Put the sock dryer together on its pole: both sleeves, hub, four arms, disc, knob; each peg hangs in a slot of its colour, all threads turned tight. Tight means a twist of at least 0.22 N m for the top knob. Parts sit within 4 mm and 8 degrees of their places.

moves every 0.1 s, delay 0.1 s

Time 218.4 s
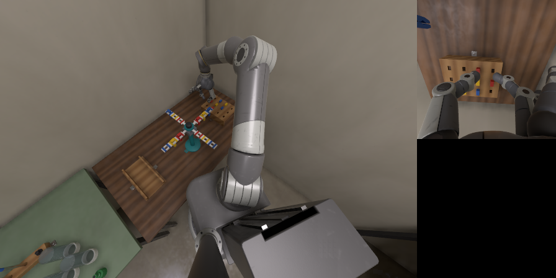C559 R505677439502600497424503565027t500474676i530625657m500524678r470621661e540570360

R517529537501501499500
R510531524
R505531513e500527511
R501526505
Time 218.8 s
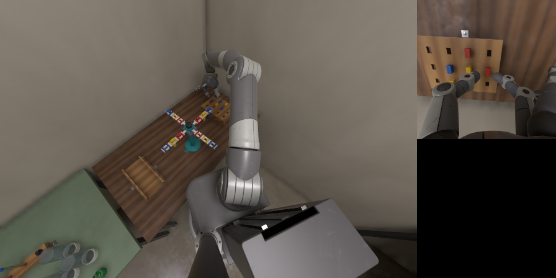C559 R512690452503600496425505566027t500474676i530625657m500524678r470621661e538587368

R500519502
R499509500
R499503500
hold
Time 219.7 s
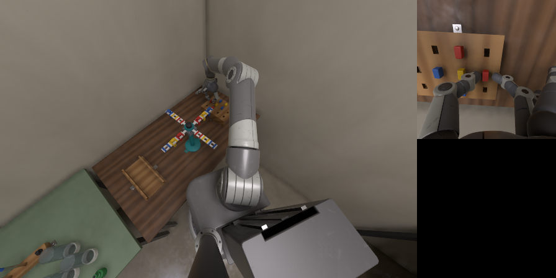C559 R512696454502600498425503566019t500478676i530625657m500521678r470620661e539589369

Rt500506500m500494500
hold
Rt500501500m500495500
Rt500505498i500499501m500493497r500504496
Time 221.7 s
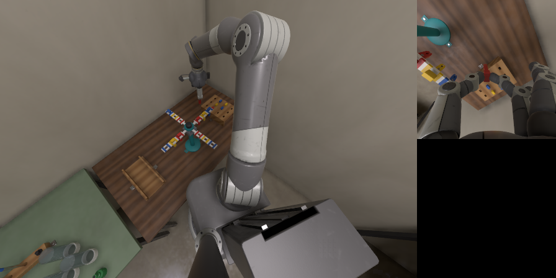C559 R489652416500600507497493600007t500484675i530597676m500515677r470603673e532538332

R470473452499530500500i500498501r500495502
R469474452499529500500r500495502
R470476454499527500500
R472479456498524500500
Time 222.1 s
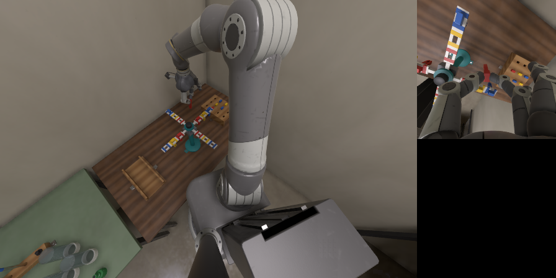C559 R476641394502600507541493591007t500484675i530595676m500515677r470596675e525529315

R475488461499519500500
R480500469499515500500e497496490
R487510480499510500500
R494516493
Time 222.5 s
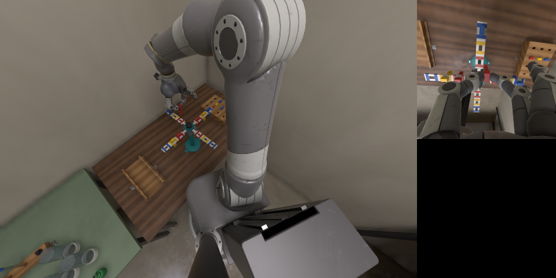C559 R466638379504600506565493576007t500484675i530595677m500515677r470595676e523527309

R498514499
R500506500
hold
hold
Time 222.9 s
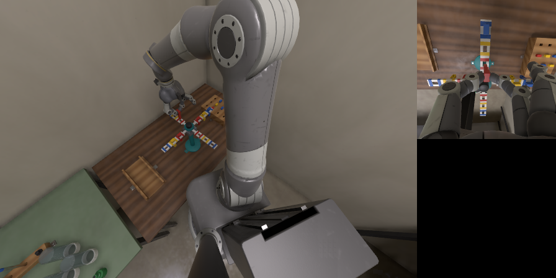C559 R466642378504600505566494575007t500484675i530595677m500515677r470595676e522528310

hold
R498504500500499499500
R497507499501499498500
R498507500
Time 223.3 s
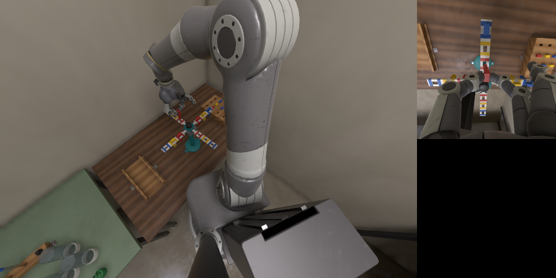C559 R465643378505600505565493576007t500484675i530595677m500515677r470595676e521528311

R500507500
R500509500
R500512500
R500515500
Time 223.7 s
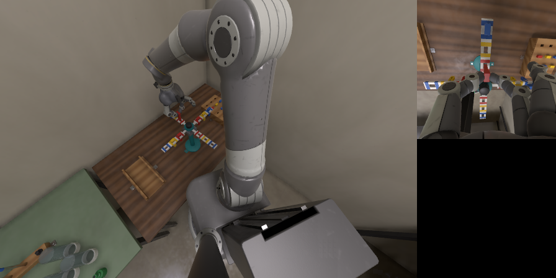C559 R465647378506600506565492576007t500484675i530595677m500515677r470595676e521529313

R500518500
R500519500
R500518500
R500514500
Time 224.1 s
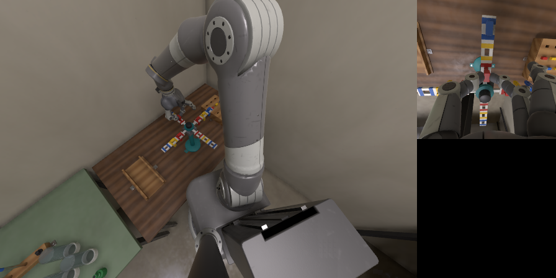C559 R465655378506600505565492576007t500484675i530595677m500515677r470595676e519531317

R500510500
R500505500
hold
R500500500
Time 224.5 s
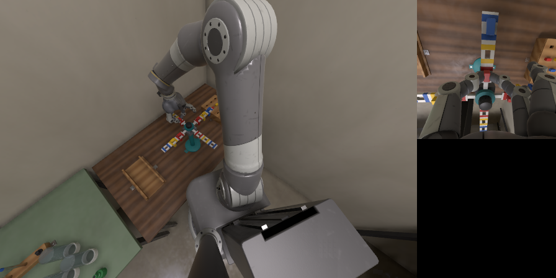C559 R465659378506600506565492576007t500484675i530595677m500515677r470595676e519532319

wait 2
Rt500511495m500484493
Rt500501500m500499500
Rt500498500m500501500
Rt500497500m500502500
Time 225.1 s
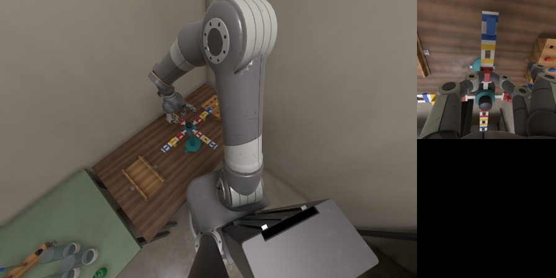C559 R465659378506600506565492576011t500483676i530595677m500517678r470595676e519532319

Rt500496500m500503500
Rt500492500i500508496m500507500r500508496
Ri500517491m500507500r500516491
Ri500522486m500504500r500517491
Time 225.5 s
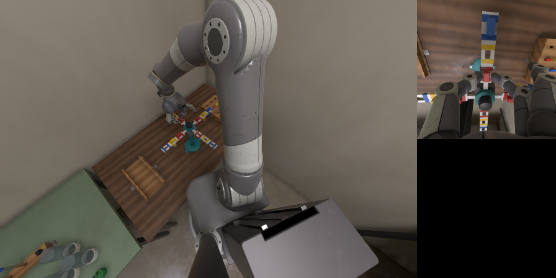C559 R465659378506600506565492576022t500477676i530602673m500522678r470601673e519532319

Ri500520486r500516490
Ri500511491r500513491
R500494500i500509493r500511491
R500482500r500508493
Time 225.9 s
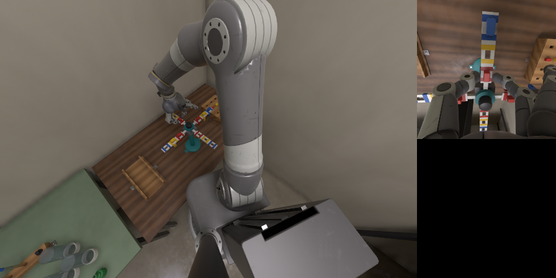C559 R465658378506600506565492576026t500474676i530621660m500524678r470619661e519532318

R506476506500497500500r500505496
R516479518499491500500i500501499
R527491532498485501500r500501499
R535507541498480501500
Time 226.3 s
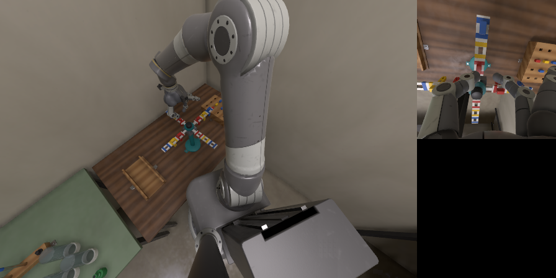C559 R471650385504600506554493584026t500474676i530623658m500524678r470625657e523530317

R540518545498477501500i500502498
R540522546498475501500r500504496e523518534
R539522545499473501500r500505496e525521535
R539522545499472501500
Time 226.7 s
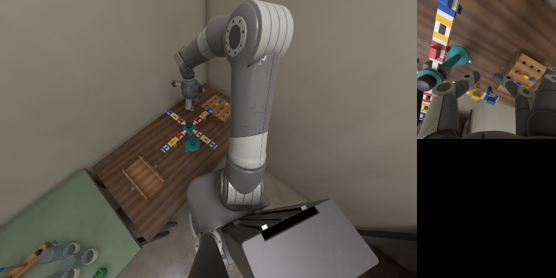C559 R488659405501600503519497598026t500474676i530623659m500524678r470622660e532538331

R539522545499471500500
R539523545499471500500r500501499
R539523545498471500500
R539523545499472499500
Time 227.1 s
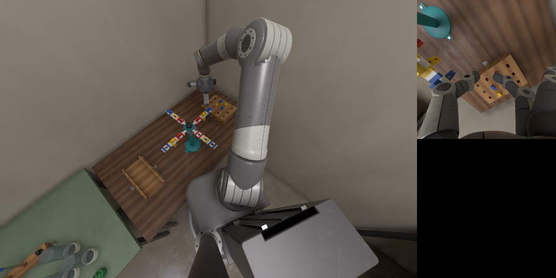C559 R506669425500600500475500597026t500474676i530623659m500524678r470625657e542552347

R538524545499473499500
R538524544499474499500e515543529
R536525542500476499500e512544526
R533527539500478499500e506544524
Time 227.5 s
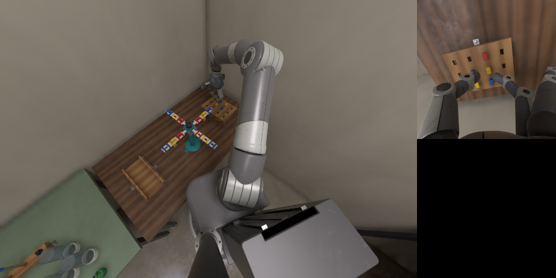C559 R522679444501600497439503579026t500474676i530623659m500524678r470625657e548571359

R525530530500483499500e502540520
R514533518501489499500e500532515
R506530509501494499500e500523508
R501523503
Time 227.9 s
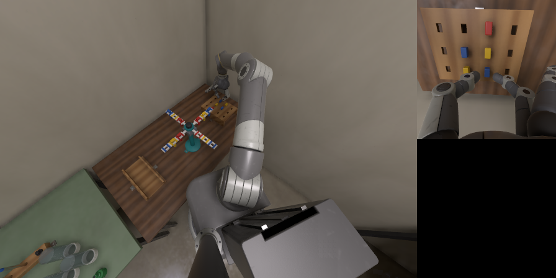C559 R530693453502600496425504566026t500474676i530623659m500524678r470625657e549587367

R499514501
R499506499
Rm500501501
hold
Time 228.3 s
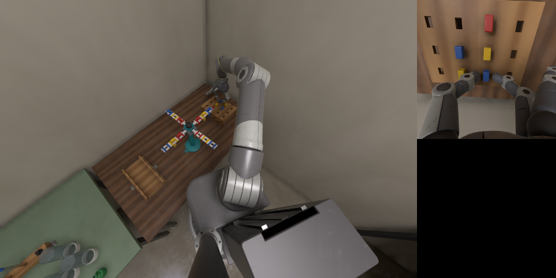C559 R530697454503600497425504566026t500474676i530623659m500523677r470625657e549589367

hold
Rt500505500i500502498m500497501
hold
Rt500505500m500496501
Rt500505500m500495500
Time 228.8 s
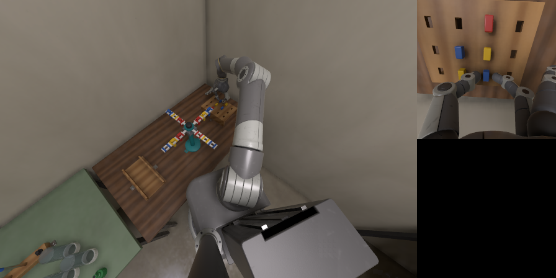C559 R530697454502600498425503566021t500478676i530622659m500522678r470625657e549588367

Rt500505500m500495500
Rt500505500m500495500
Rt500505500m500495500
Rt500501500
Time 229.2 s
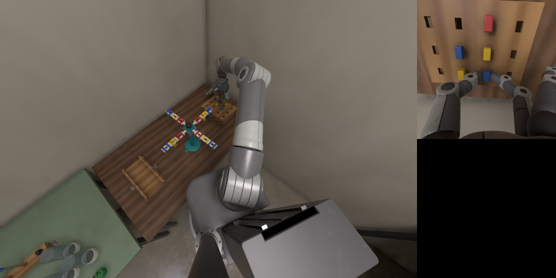C559 R530697454502600498425503566012t500482676i530622659m500518678r470625657e549588367

Rt500504498i500502498m500493497r500499501
Rt500512494i500499501m500481491r500495504
Rt500520490i500495504m500470485r500493506
Rt500521489i500492506m500469484r500493506
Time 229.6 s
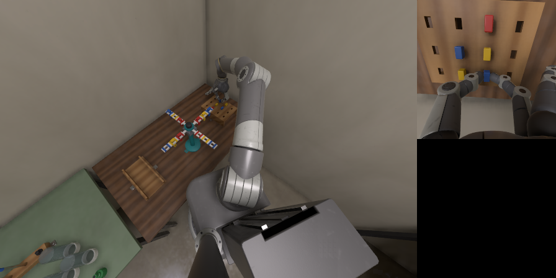C559 R530697454503600497425504566008t500484675i530621661m500516677r470622659e549588367

R499495500501500500500t500521490i500491507r500492506
R500483500502500502500i500492506r500492506
R501468500503500503500t500520491i500492505r500492506
R501457499503500504500r500492505
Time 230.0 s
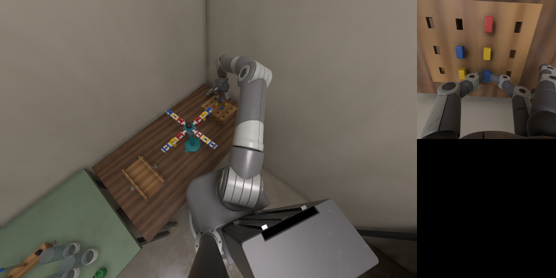C559 R530692454501600499425501566007t500485675i530611668m500515677r470613666e551583365

R498449495503500504500i500496503r500492505
R495444490502500503500i500494504r500493504
R488446481i500494503r500493504e503463477
R480453470500500501500i500501499r500494503
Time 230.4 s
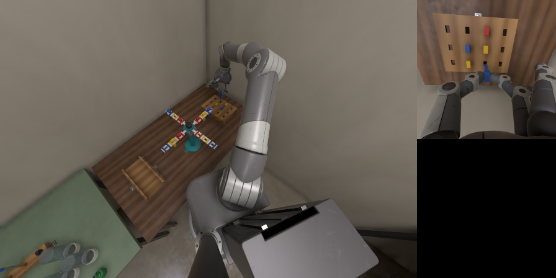C559 R529669451496600504425494566007t500485675i530605672m500515677r470604672e554566356

R474463461
R470471454r500496502
R467477452r500496502
R467481451
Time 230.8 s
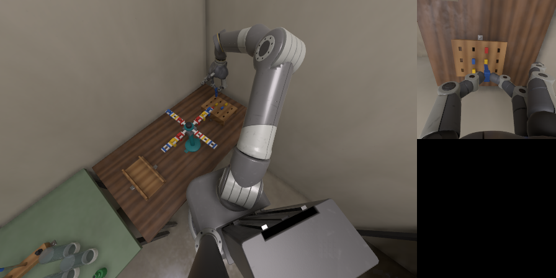C559 R517654433496600505425494566007t500485675i530602674m500516677r470599675e552548341

R467483450
R467483449e490474468
R467482450
R467483450
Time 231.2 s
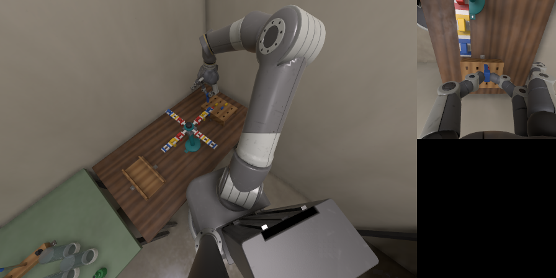C559 R502646411496600505425494566007t500485675i530603673m500516677r470596676e546536325

R466483450
R466483450
R467483450
R467482450
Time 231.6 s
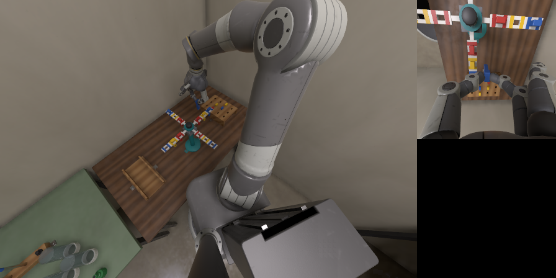C559 R488638389496600505425494566007t500485675i530603673m500516677r470596676e538527308

R466482450
R466482450
R467483450
R467483450
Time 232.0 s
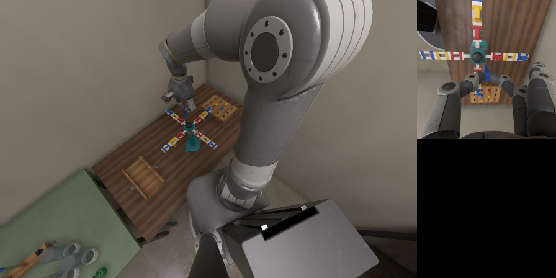C559 R473631367496600505425494566007t500485675i530603673m500516677r470596676e528522287

R466485450
R465488450e484501461
R468499452e488502470
R472514458e494502487
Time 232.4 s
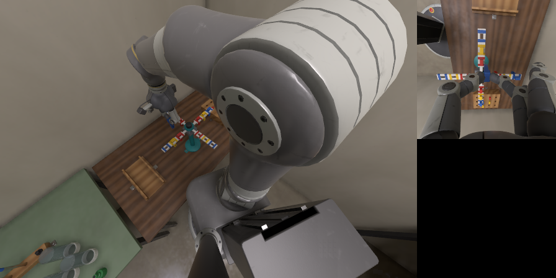C559 R459625345496600505425494566007t500485675i530603673m500516677r470596676e521522269

R479525470e501500507
R489532485e507498527
R496531494
R498523499499500501500
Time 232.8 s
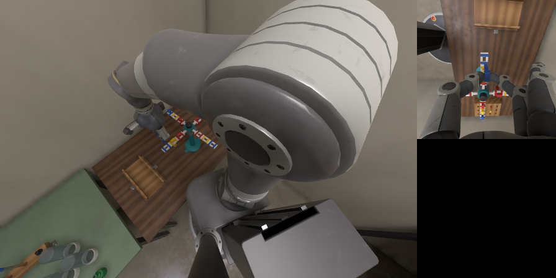C559 R452637334497600504425495566007t500485675i530603673m500516677r470596676e523522279

R498514500
R499506500500500501500
hold
hold
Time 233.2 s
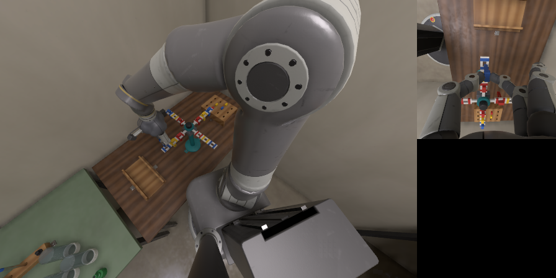C559 R451642333496600503425495566007t500485675i530603673m500516677r470596676e526522286

R500500501
R501502501
R502505499500499501500
R502507499
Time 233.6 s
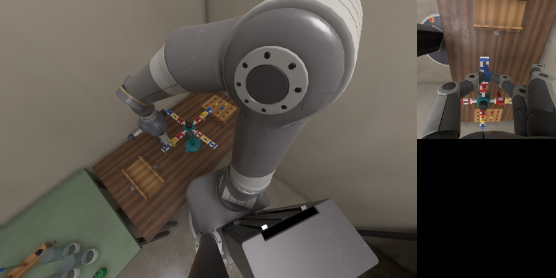C559 R451643333495600503425494566007t500485675i530603673m500516677r470596676e526522286

R501507500
R500508500
R500510500
R500513500501499500500
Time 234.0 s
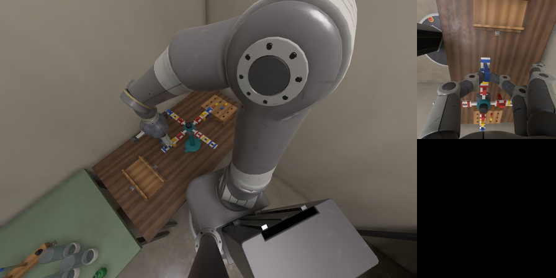C559 R452646333495600503425494566007t500485675i530603673m500516677r470596676e527523292

R500517500
R500519500500500500500
R499519500
R499516501
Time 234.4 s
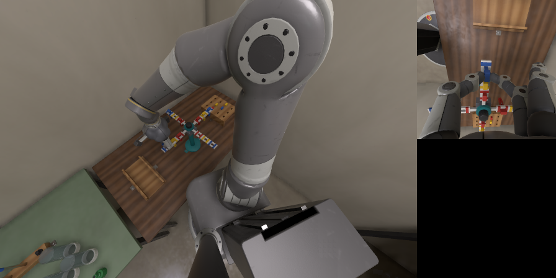C559 R452654333495600503424494565007t500485675i530603673m500516677r470596676e527525302

R500512500
R500507500
R500503500
hold
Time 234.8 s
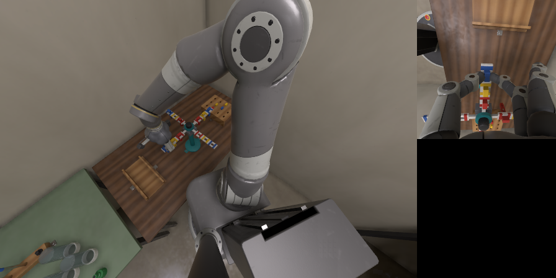C559 R451659333495600504424494565007t500485675i530603673m500516677r470596676e526526306

R500500500
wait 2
Rt500510496i500503498m500483493
Rt500501500i500501500m500499500
Rt500498500m500501500
Rt500497500m500502500
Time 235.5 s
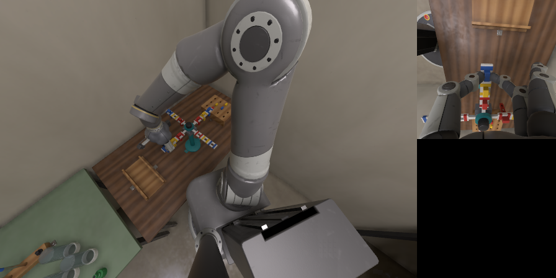C559 R451659333495600504424494565010t500484675i530603674m500517677r470596676e526526306

Rt500496500m500503500
Rt500493500i500506496m500506500r500508496
Rt500492500i500513491m500506500r500517490
Ri500516488m500504500r500517490
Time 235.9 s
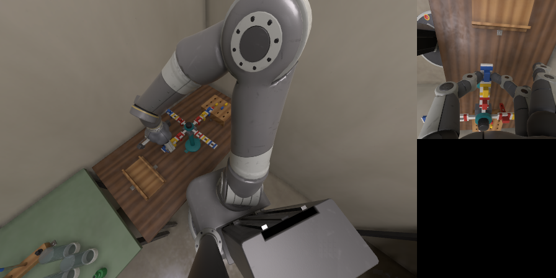C559 R451659333495600504424494565021t500478675i530608670m500522677r470603673e526526306

Ri500514489r500516489
Rt500498501i500510492m500500501r500514490
R500493500i500506495r500511491e504499497
R500482500
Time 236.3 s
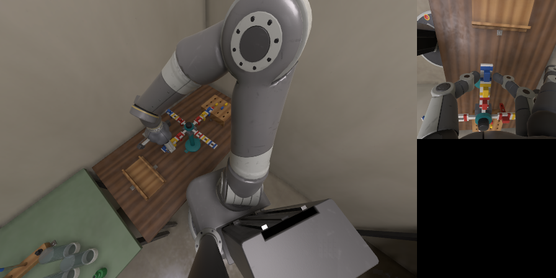C559 R451658333495600504424494565027t500474676i530624658m500524678r470621660e527526305

R504471505i500501499e502491466
R508463512i500503497e496490451
R515466524499500499500r500501499
R525479540
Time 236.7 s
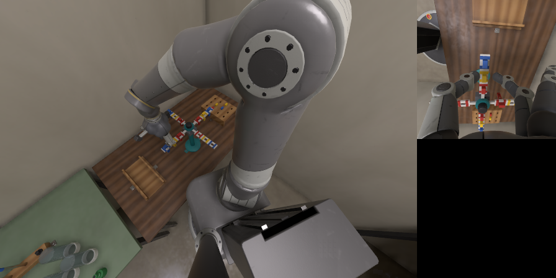C559 R455644340495600504424494565027t500473676i530622659m500524678r470624657e527522289

R532493552
R534502555499500499500
R533506553499500498500
R532508553499501498500
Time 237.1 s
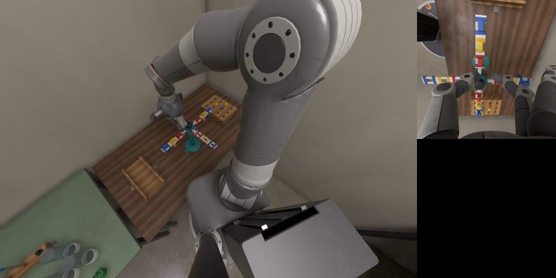C559 R469643362496600502424496565027t500473676i530622659m500524678r470625657e533524301

R533509554
R533509554500500498500
R533509553e517518537
R533509553500500498500e517519535
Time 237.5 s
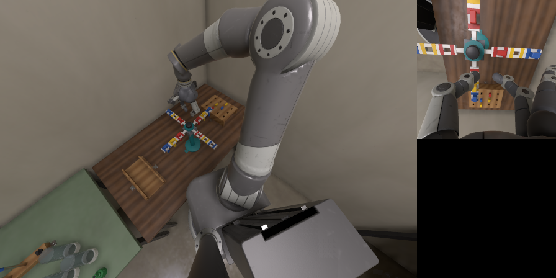C559 R483647385498600500424498565027t500473676i530622659m500524678r470625657e541531319

R534509554e514520534
R532509554500500499500e512522533
R532510553500500498500e510524532
R532511552e508526532
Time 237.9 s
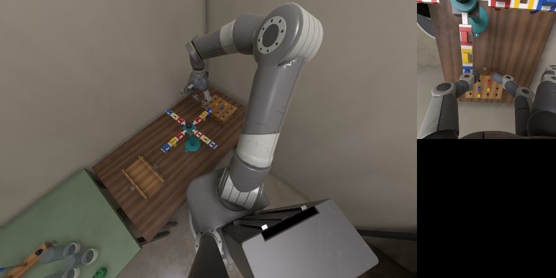C559 R498651409500600499424501565027t500473676i530622659m500524678r470625657e547542334

R531516551500500499500e507528532
R529525548500500499500e505532533
R524537541500501498500e504535532
R518548530
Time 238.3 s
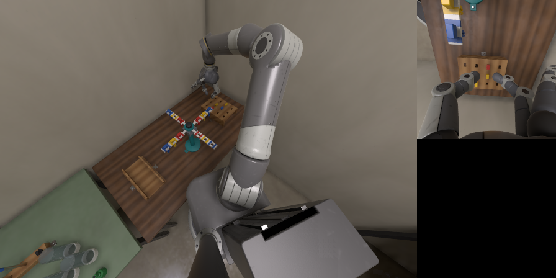C559 R511662430501600497425503566027t500473676i530622659m500524678r470625657e550556349

R510554518501500499500
R504555508
R500550502501500499500
R499544500
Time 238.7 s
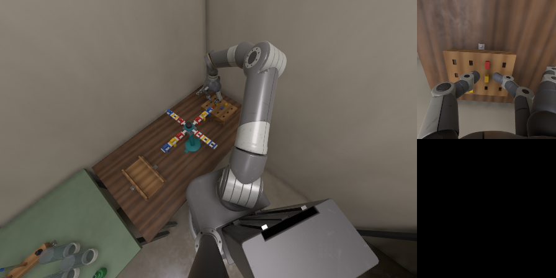C559 R514685435503600496425504566027t500473676i530622659m500524678r470625657e550569358

R499535500
R499525499e503514507
R499515499
hold
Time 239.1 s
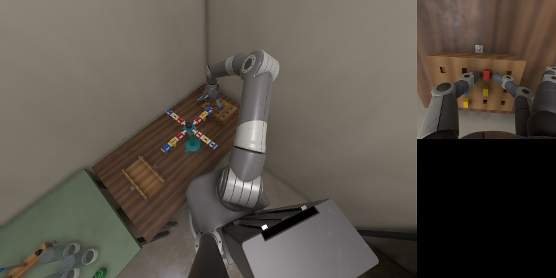C559 R514696435503600497425504566026t500473676i530622659m500523678r470625657e550576362

Rm500501500
hold
Rm500502501
Rt500506500i500502498m500497501
hold
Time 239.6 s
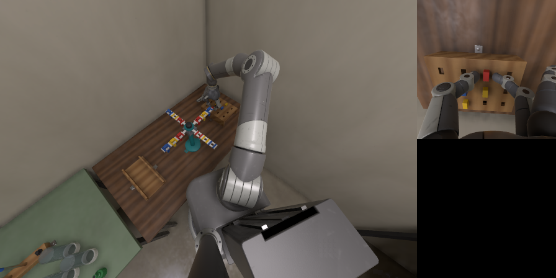C559 R514697435503600498425504566025t500474676i530622659m500523678r470625657e550575362

Rt500506500m500496501
R500502499t500506500i500503497m500495500
Rt500506500m500495500
Rt500506500m500495500
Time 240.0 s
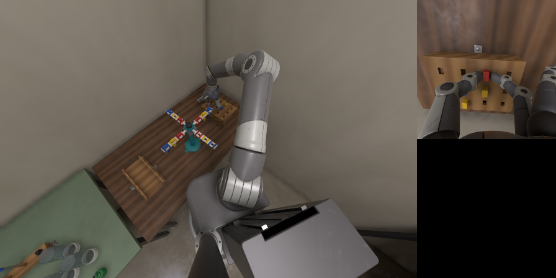C559 R514696435503600498425503566014t500481676i530621660m500519678r470625657e550575362

Rm500495500
Rt500502499m500499499
Rt500509496i500502498m500486495r500497503
Rt500516492i500498502m500475488r500493506
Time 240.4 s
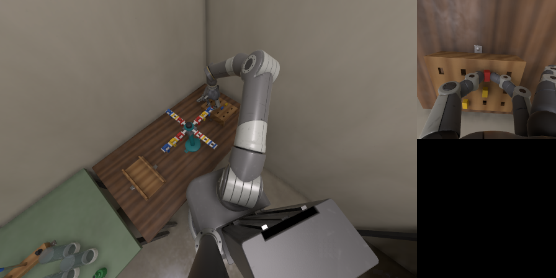C559 R514697435503600498425504566010t500484676i530621661m500517678r470624657e550575362

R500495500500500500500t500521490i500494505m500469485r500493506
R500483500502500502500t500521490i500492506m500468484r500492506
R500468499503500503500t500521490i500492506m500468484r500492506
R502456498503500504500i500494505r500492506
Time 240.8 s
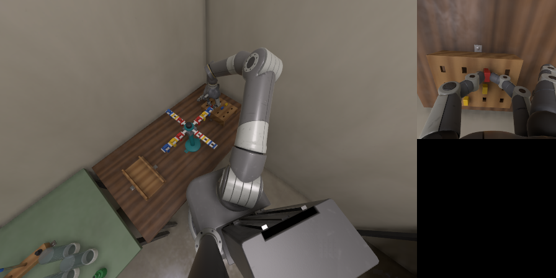C559 R514689435500600500425500566007t500485675i530613667m500516677r470615664e552570358

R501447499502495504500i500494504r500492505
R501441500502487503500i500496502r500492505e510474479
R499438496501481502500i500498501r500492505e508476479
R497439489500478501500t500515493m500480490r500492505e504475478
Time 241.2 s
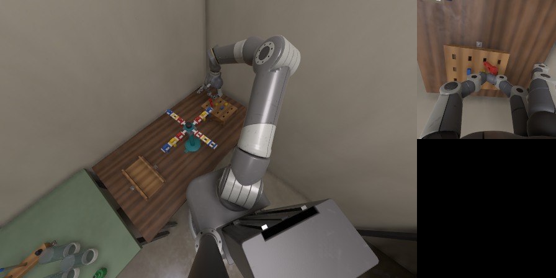C559 R514664434495600504415494552000t500490673i530603673m500507674r470606671e556558349

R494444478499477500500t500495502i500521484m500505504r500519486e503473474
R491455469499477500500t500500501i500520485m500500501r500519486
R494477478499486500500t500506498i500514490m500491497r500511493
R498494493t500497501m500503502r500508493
